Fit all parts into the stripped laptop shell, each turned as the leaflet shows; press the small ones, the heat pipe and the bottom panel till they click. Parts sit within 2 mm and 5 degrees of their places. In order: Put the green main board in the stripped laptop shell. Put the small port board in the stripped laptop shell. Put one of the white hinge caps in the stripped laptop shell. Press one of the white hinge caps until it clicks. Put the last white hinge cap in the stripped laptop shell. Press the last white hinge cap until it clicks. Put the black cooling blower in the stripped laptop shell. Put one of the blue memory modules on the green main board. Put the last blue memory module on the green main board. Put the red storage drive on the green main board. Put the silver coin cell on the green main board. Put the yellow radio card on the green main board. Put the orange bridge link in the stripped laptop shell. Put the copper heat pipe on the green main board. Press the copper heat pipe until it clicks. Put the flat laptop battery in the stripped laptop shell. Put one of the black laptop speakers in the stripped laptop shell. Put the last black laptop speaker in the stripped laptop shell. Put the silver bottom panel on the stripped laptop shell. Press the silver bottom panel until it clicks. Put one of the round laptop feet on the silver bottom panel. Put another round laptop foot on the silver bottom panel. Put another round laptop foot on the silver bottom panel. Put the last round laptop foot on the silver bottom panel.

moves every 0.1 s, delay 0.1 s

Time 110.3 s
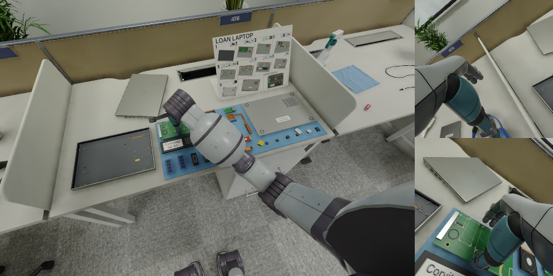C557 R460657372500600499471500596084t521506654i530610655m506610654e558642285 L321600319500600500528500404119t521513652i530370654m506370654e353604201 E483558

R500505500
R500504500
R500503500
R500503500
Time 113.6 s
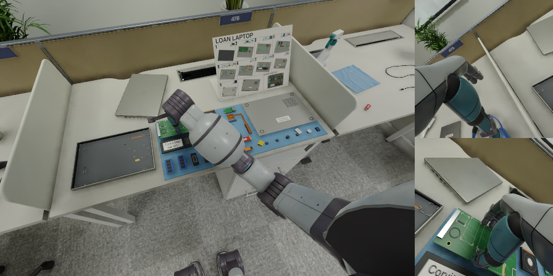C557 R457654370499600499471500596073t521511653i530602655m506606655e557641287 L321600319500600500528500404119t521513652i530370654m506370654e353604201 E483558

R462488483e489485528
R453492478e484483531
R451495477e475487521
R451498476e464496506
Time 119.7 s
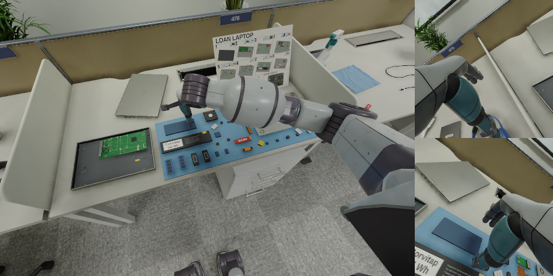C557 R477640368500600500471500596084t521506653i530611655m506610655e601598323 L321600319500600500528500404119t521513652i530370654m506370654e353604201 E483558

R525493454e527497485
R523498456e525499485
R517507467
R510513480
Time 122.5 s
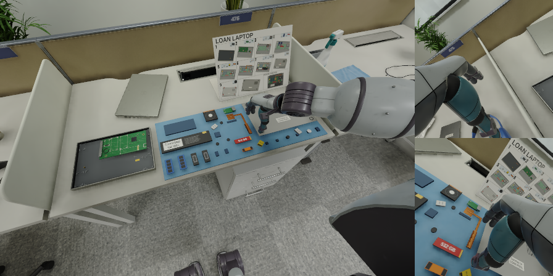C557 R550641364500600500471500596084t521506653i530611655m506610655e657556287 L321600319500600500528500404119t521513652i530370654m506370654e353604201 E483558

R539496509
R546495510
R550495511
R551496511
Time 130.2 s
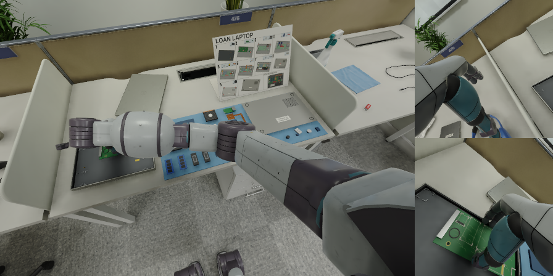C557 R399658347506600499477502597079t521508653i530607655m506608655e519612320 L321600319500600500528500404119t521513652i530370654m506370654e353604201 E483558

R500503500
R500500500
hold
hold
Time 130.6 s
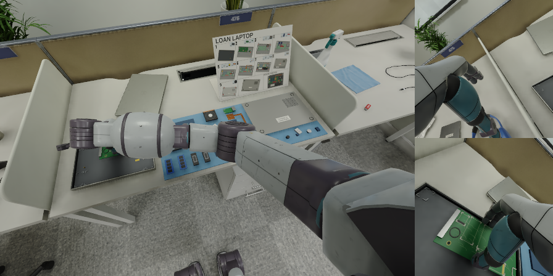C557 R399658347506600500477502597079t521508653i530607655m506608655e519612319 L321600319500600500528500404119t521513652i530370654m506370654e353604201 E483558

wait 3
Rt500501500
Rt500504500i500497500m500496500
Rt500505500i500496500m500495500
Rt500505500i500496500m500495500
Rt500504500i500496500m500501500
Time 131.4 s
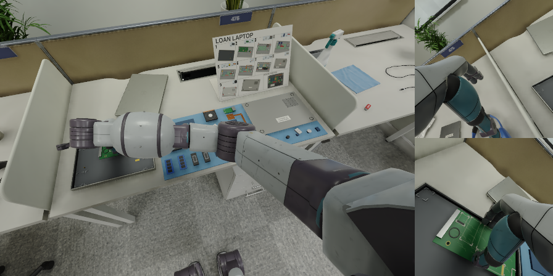C557 R399658347506600499477502597071t521512653i530604655m506604655e519612319 L321600319500600500528500404119t521513652i530370654m506370654e353604201 E483558

R500501500t500503500i500499500m500499500
Rt500510499i500494499m500496499
R500502500t501515499i500491499m500493499
Rt501515499i500490499m500492499
R500501500t500493501i500503501m500500501
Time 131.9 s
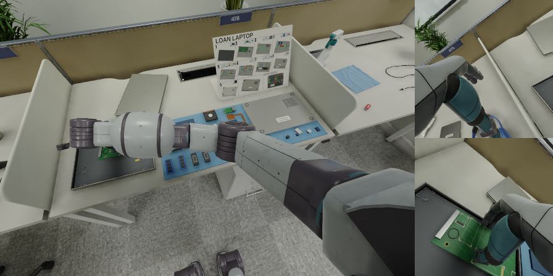C557 R399658347506600499477502597055t522523653i530597654m506600654e519612319 L321600319500600500528500404119t521513652i530370654m506370654e353604201 E483558

R500500500t500491501i500504501
Rt499490500i500505500
hold
Rt500499500i500501500
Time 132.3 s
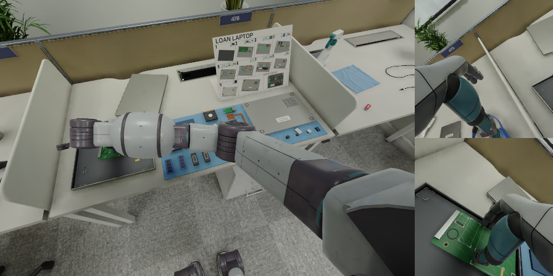C557 R399658347506600499477502597066t521514653i530601655m506600655e519612319 L321600319500600500528500404119t521513652i530370654m506370654e353604201 E483558

Rt500502500i500499500
Rt500501500i500499500m500502499
R500499500t500497500i500504500m500506499
R500496500t500493500i500508500m500509500
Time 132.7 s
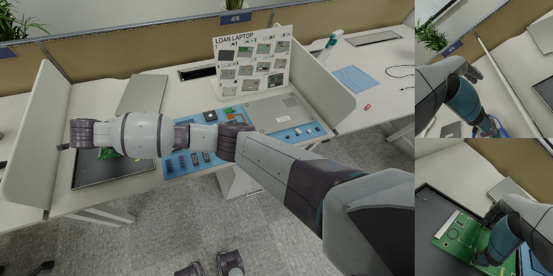C557 R399658347506600499477502597068t521514653i530602655m506603654e519612319 L321600319500600500528500404119t521513652i530370654m506370654e353604201 E483558

R500495499500501500500t500493500
R500495497501502500500i500504500
R500497495501502500500
R500498495501503500500
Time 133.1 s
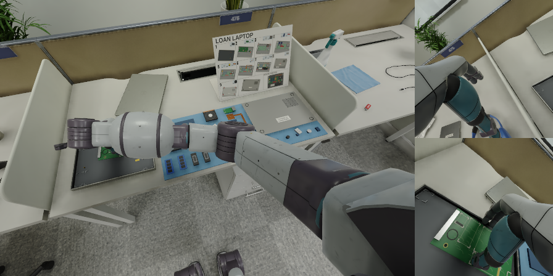C557 R399656346506600500479501598082t521507653i530609655m506610655e518612319 L321600319500600500528500404119t521513652i530370654m506370654e353604201 E483558

R500500497
hold
hold
hold
R500500500501500500500
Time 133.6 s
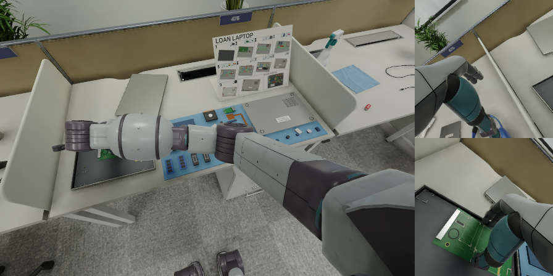C557 R400656345506600501481501598082t521507653i530609655m506610655e517612318 L321600319500600500528500404119t521513652i530370654m506370654e353604201 E483558

R501500499503500502500
R502501498504500504500
R502502497505499505500
R502503498504499505500
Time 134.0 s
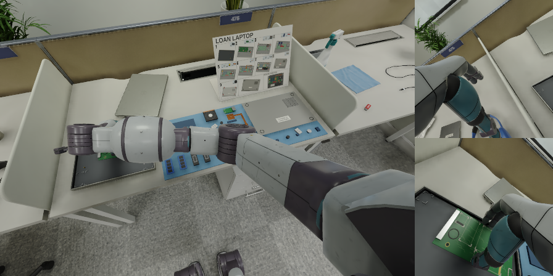C557 R400656345501600506481494598082t521507653i530609655m506610655e520614318 L321600319500600500528500404119t521513652i530370654m506370654e353604201 E483558

R502504499
R500504500501500501500
R499503500
hold
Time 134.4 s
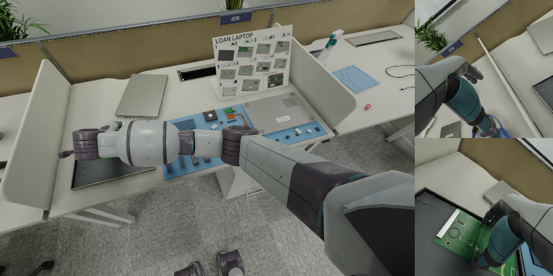C557 R400658345499600508481492598082t521507653i530609655m506610655e522615317 L321600319500600500528500404119t521513652i530370654m506370654e353604201 E483558

R500501500
R500502500
R500503500
hold
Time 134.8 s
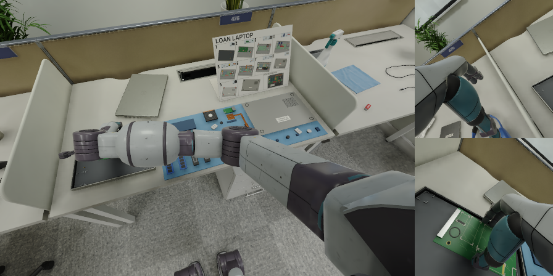C557 R400659345499600508481491598082t521507653i530609655m506610655e522615317 L321600319500600500528500404119t521513652i530370654m506370654e353604201 E483558

hold
R500500500
hold
Rt501499500
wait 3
R500501500t500504500i500497500m500496500
R500502500t500505500i500495500m500495500
Rt500505500m500495500
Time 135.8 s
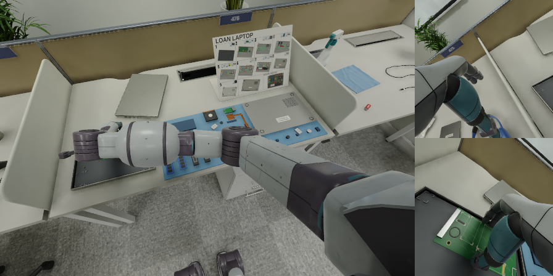C557 R400658345499600508481492598080t522508653i530608655m506609655e522615317 L321600319500600500528500404119t521513652i530370654m506370654e353604201 E483558

Rt500505500i500495500m500495500
R500503500t499500500i500495500m500495500
Ri500495500m500495500
Rm500495500
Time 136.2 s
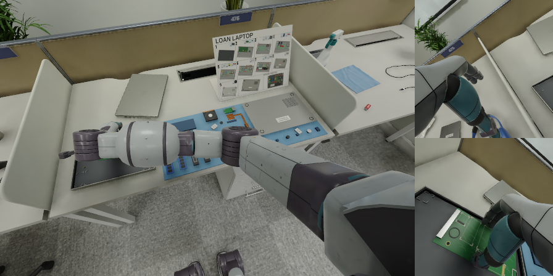C557 R400658345499600509481491598074t521509653i530603655m506605655e522615317 L321600319500600500528500404119t521513652i530370654m506370654e353604201 E483558

Rt500506500m500499500
R501503499t501512500i500495500m500497500
Rt501517499i500492499m500495499
hold
hold
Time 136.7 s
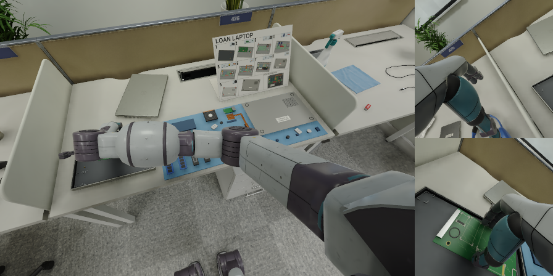C557 R400658345499600509481491598073t521510653i530602654m506606654e522616317 L321600319500600500528500404119t521513652i530370654m506370654e353604201 E483558

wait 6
R500495500
R499490500
R492484497499499500500
R484482492497497500500
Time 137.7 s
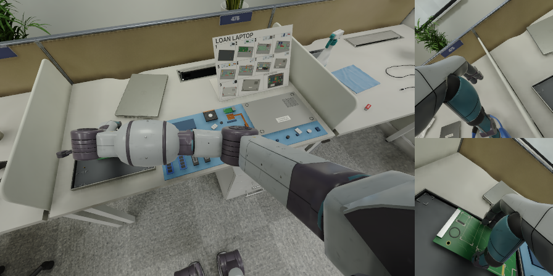C557 R399655344499600508480492598073t521511653i530602654m506606654e521615317 L321600319500600500528500404119t521513652i530370654m506370654e353604201 E483558

R473485487496496500500e476489501
R466493483496495499500e470477508
R465502482496495499500e470470512
R470507485497496500500e475470512
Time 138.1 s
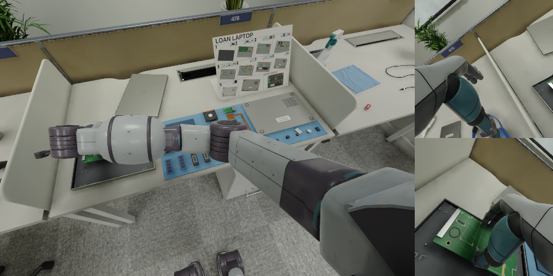C557 R386652337500600502474498596073t521511653i530602654m506606654e509606320 L321600319500600500528500404119t521513652i530370654m506370654e353604201 E483558

R481512491497497500500e484477510
R491513496e492483509
R498509499e499491506
R500503500499500501500e501497503
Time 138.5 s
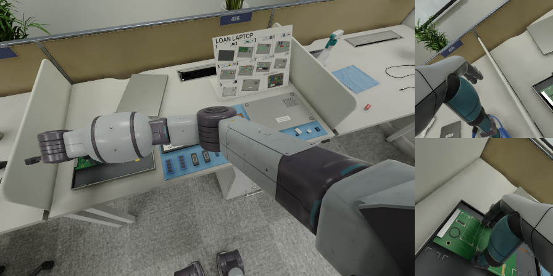C557 R381657335500600500471500596073t521511653i530602654m506606654e504599323 L321600319500600500528500404119t521513652i530370654m506370654e353604201 E483558

hold
hold
hold
R501502499
R501503499
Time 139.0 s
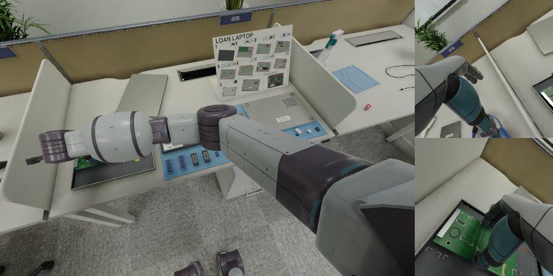C557 R381657335499600499471501596073t521511653i530602654m506606654e505599324 L321600319500600500528500404119t521513652i530370654m506370654e353604201 E483558

R500504500
R500504501500500499500
R500505500
R500504499
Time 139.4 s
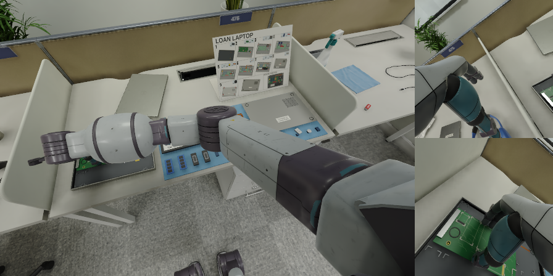C557 R381659335500600499471501596073t521511653i530602654m506606654e504600323 L321600319500600500528500404119t521513652i530370654m506370654e353604201 E483558

R500503500
hold
R500501500
R500501500
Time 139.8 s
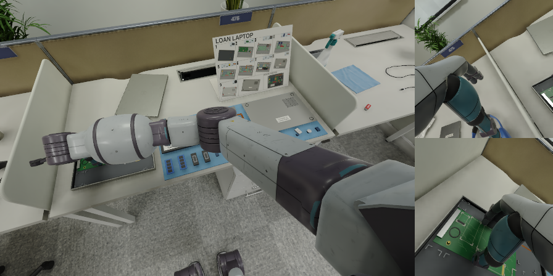C557 R381660335500600499471501596073t521511653i530602654m506606654e504600323 L321600319500600500528500404119t521513652i530370654m506370654e353604201 E483558

R500502500
hold
R500503500
R500504500
R500500500
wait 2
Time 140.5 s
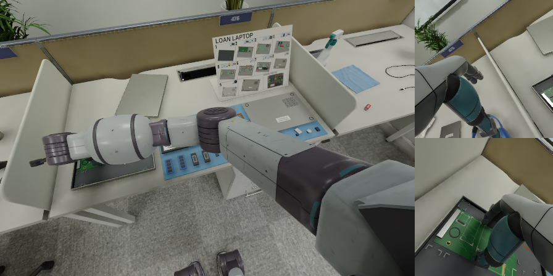C557 R381660335500600499471501596073t521511653i530602654m506606654e504600322 L321600319500600500528500404119t521513652i530370654m506370654e353604201 E483558

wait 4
Rt500511500i500495500m500497500
Rt500502500i500502500m500501500
Rt500497500i500506500m500503500
Ri500506500
Rt500496500
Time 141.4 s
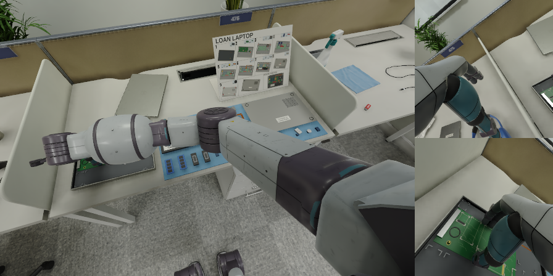C557 R381660335500600499471501596077t521510653i530607654m506608654e504600323 L321600319500600500528500404119t521513652i530370654m506370654e353604201 E483558

Rt500496500
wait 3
R500500500
R500498500
R500496500
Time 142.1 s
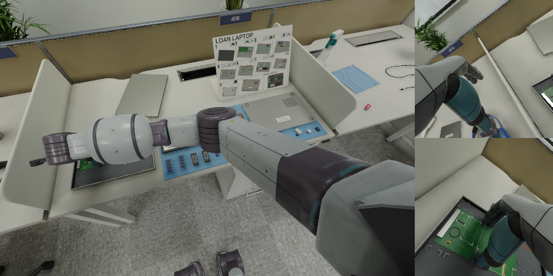C557 R381659335500600499471501596082t521506653i530608654m506608654e504600323 L321600319500600500528500404119t521513652i530370654m506370654e353604201 E483558

R501490500t500501500
R505486502
R515488507
R522494510
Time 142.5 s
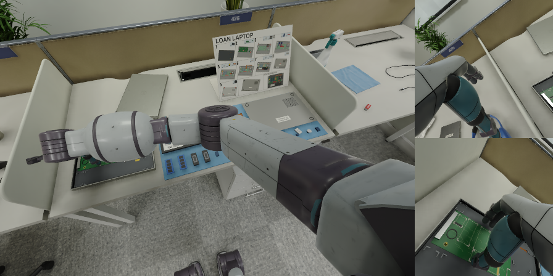C557 R384655336500600499471501596081t521507653i530608654m506608654e507599325 L321600319500600500528500404119t521513652i530370654m506370654e353604201 E483558

R517498507e517499509
hold
hold
hold
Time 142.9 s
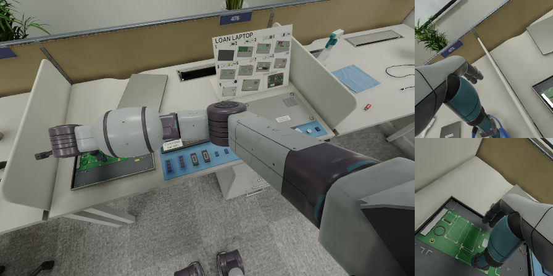C557 R388654337500600499471501596081t521507653i530608654m506608654e511599327 L321600319500600500528500404119t521513652i530370654m506370654e353604201 E483558

hold
hold
Rt500498501i499504501m500492498
Rt500491501i496511501m501469486
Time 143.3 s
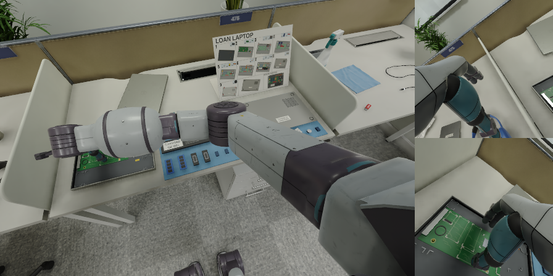C557 R388654337500600499471501596081t521506653i530610655m506606654e511599327 L321600319500600500528500404119t521513652i530370654m506370654e353604201 E483558

Rt500484500i494513500m502453464
Rt500483498i493513498m502459449
Ri496510498m502479461
Ri498506498m501494481
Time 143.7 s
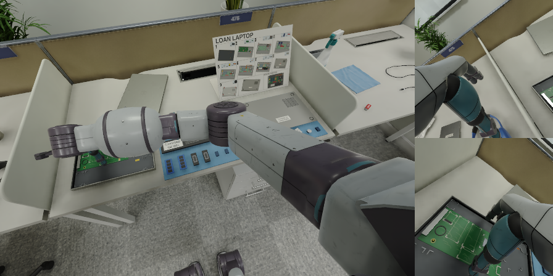C557 R388654337500600499471501596083t521488652i522628653m508555603e511599327 L321600319500600500528500404119t521513652i530370654m506370654e353604201 E483558

Rm500498492
Rm500500494
hold
hold
